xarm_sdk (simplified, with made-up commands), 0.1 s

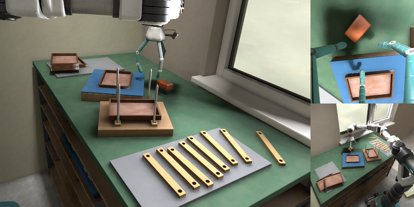R 396 -666 895, 1 0 -100, -72 69 -1, 90, tips 0 -51 199, 44 25 199, -46 27 200. Base. Camera -722 -491 1290, 88 -16 -44, -14 -99 8
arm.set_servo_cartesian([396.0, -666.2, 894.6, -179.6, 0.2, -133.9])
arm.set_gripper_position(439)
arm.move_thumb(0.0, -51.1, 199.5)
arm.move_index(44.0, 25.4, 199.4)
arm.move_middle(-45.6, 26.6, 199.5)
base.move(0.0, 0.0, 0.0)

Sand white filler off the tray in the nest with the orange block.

arm.set_servo_cartesian([389.8, -708.9, 888.1, -179.9, 0.1, -143.9])
arm.set_gripper_position(434)
arm.move_thumb(0.0, -51.7, 199.4)
arm.move_index(44.6, 25.6, 199.3)
arm.move_middle(-45.7, 26.2, 199.6)
base.move(-0.1, 0.1, 0.0)
